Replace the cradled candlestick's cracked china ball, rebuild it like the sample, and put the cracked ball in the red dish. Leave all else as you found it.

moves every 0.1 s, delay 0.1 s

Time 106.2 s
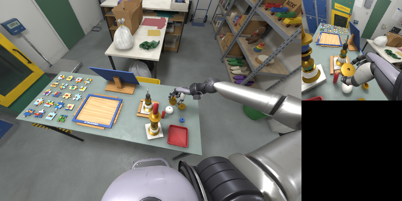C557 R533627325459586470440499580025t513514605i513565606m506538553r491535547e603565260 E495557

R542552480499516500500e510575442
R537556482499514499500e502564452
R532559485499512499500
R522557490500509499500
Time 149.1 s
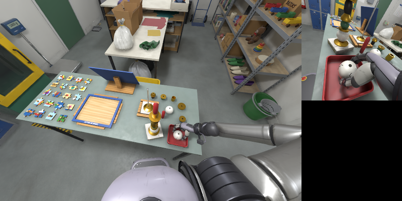C557 R540663292461586468437500578052t512506604i520571605m505571605r492536547e603566259 E495557

R499498500500497500500t500493500i500508500m500508500r500499502
R499493501t500490500i500510500m500511500r500499504
R500486501500500500500t501491500r500499504
R502473502500502500500m500505500r500499505
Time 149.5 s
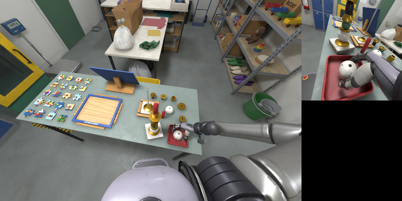C557 R540662293462586467435500576070t512498605i520581605m505581605r492535549e603564260 E495557

R503463505500504500500r500499504
R502463513500505500500r500499504
R499470524500506500500
R495482539500506500500
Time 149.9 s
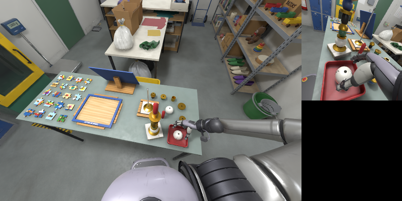C557 R541652295461586469438500578076t513495605i520583605m505584605r492534554e601554259 E495557

R492492552500506500500
R490498561500506500500
R489500565500506500500
R487501566500506500500
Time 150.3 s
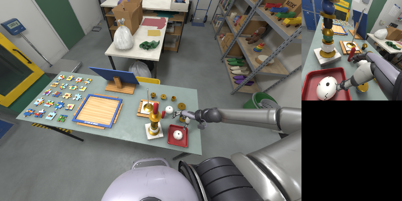C557 R539649311459586471443501582076t513495605i520583605m505584605r492534555e597555269 E495557

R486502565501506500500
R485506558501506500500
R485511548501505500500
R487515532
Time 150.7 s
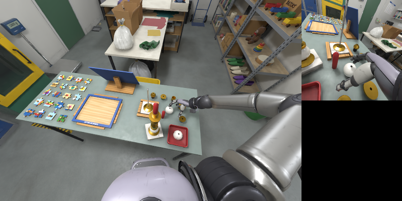C557 R535650331458586473448501585076t513495605i520583605m505584605r492534555e591559281 E495557

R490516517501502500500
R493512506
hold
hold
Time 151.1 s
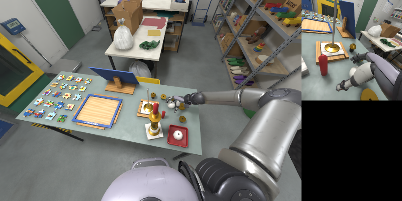C557 R532655337457587474450500586076t513495605i520583605m505584605r492534555e588564285 E495557

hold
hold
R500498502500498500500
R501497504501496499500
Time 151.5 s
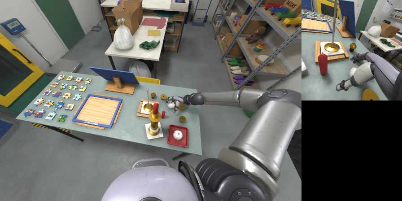C557 R532655337457587475450500586076t513495605i520583605m505584605r492534555e588564285 E495557

R503495509502491498500e487492512
R504494513502486496500e482491516
R505492517503482496500
R505491519504479495500
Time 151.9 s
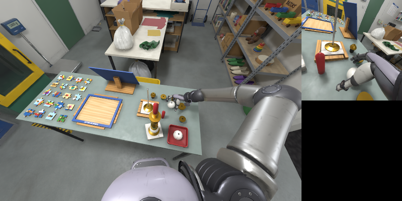C557 R533654341463588471439500579076t513495605i520583605m505584605r492534555e584562290 E495557

R506492520504478495500
R505493519505478496500
R504497516504479496500
R502502512504482497500
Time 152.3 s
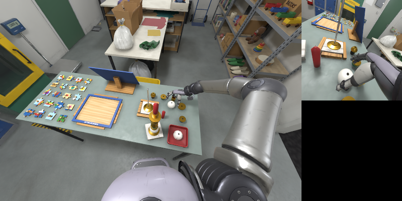C557 R536652347474591468422500563076t513495605i520583605m505584605r492534555e577563295 E495557

R501507507503487497500
R499510502502492499500
hold
R499505499
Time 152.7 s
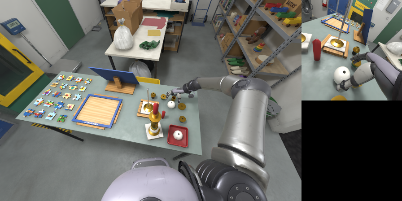C557 R536655349480592468415500553076t513495605i520583605m505584605r492534555e574566298 E495557

hold
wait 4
R499499498
R500499498
hold
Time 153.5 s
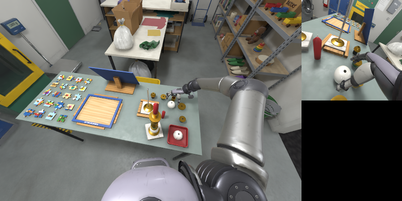C557 R536655349480592468415500552076t513495605i520583605m505584605r492534555e574567298 E495557

hold
hold
R499499499
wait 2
R499503498t500502500i500499500m500499500
R498507498t500506501i499497501m500497500r500500499
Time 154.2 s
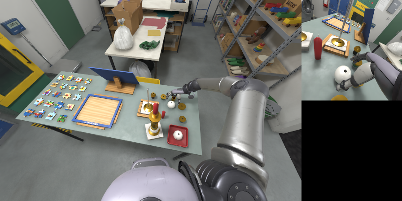C557 R536655348480593468415500552076t513495605i520583605m505584605r492534555e574567298 E495557

R497515497t500501500i500499500m500499500r500500501
R497521496t500505501i500497500m500497500r500500499
R497521497t500500499i500499499r500500501
R498518498t500502500i499500500
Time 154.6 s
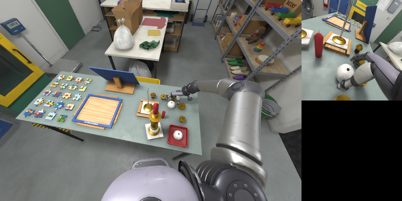C557 R536661348480592468415500552068t513500605i520580605m505581605r492534555e573571299 E495557

Rt500499499i500501500
R499505499
Ri500499500
Ri500499500
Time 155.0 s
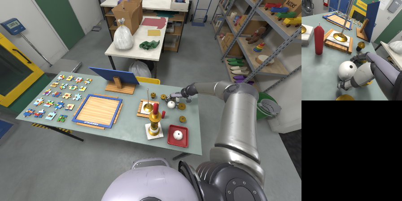C557 R536664347480592468415500552069t513499604i520580605m505580605r492534556e573573299 E495557

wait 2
Rt500509500i500492500m500492500
Rt500513500i500489500m500488500
Rt500513500i500489500m500488500
Rt500502500i500501500m500499500
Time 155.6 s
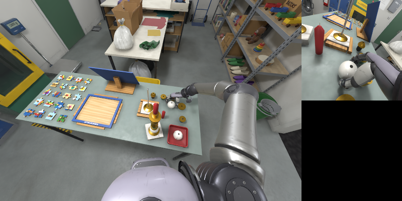C557 R536664347480592468415500553051t513507604i520571606m505571605r492534556e573573299 E495557

Rt500504500i500501500m500500499r500500499
Rt500509500i500498500m500498499r500500497
R499496499t500511500i500496500m500495500
R499490499500499499500t500511499i500494499m500493499
R499477499i500493500m500492499r500500498
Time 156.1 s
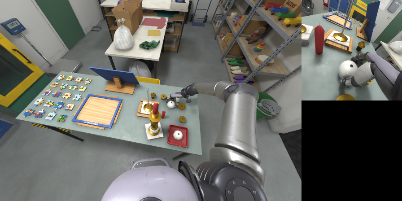C557 R536664347480592468415500552050t513510605i520572606m505572605r492534553e573572299 E495557

R497462499r500500498
R492448498500501500500t501511499r500500498
R486438497i499495500r500500498
R478432495500502500500
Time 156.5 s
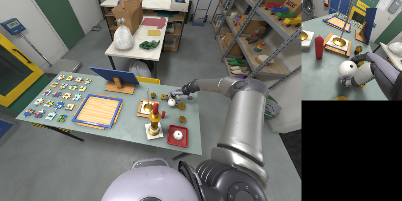C557 R534652347481593468415500552049t512509605i520570606m505571605r492534551e575561296 E495557

R472431494500503500500t502512499r500500498
R467432493500503500500
R465433493500504500500
R464433493500504500500t501512499m500494499r500501498
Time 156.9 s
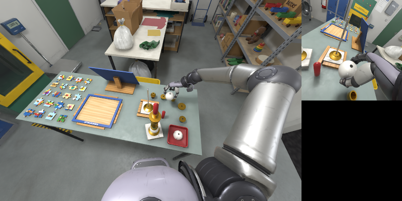C557 R526631346480593469416500555049t513509605i520571606m505571605r492534549e574545291 E495557

R464433493500504500500
R463435492500503500500
R461438492500503500500
R456452491e475468488
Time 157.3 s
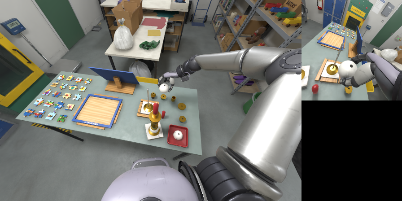C557 R515610344478593470419500558049t513509605i520571606m505571605r492535547e569532286 E495557

R449471490500502500500e471478497
R450489491e473487503
R458500492e478495506
R471503495e485499506
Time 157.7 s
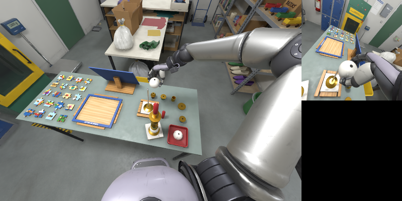C557 R500601342478593470420500560049t513509605i520571606m505571605r492535547e560526286 E495557

R484503497500500501500e492500504
Re497501502
hold
hold
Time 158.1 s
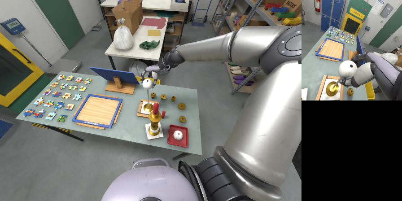C557 R494602341478593470420500560049t513509605i520571606m505571605r492535547e558526286 E495557

hold
R499500499500500501500
R499501499
R499504499
R499508499500500501500
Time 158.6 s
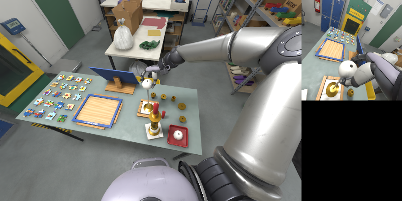C557 R494602341477592470420499560049t513509605i520571606m505571605r492535547e559527287 E495557

R499512499t499512499r500501500
R499518499
R499529499
R499540499
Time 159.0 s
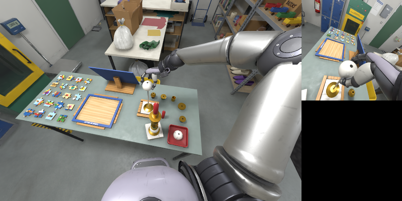C557 R494606341476592470420499560049t512509604i520571606m505571605r492536547e560530289 E495557

R499549499
R499554499
R499557499
R499557499t502512499
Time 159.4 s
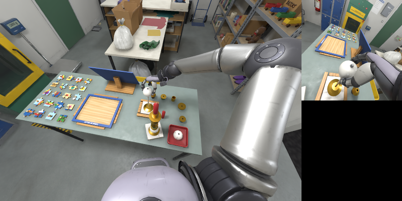C557 R494622341476592470420499560049t512509604i520571606m505571605r492536547e561540296 E495557

R500557499
R499557499
R499555499
R499550499
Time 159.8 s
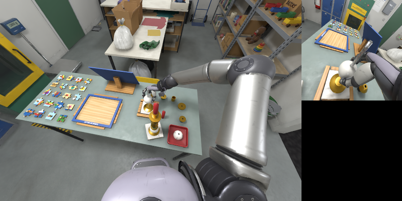C557 R494640341476592470420499560049t513509605i520571606m505571605r492536547e561553301 E495557

R500539499
R499527499
R499515499
hold
